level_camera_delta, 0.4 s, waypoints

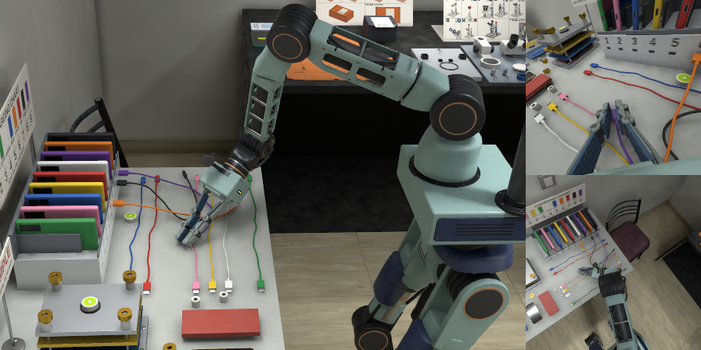R -140 1019 1354, -56 60 -57, -72 0 70, 12. Base. Camera 1041, 2 53 85, 100 -4 0

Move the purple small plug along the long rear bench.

R503483504501496500488 B500500500
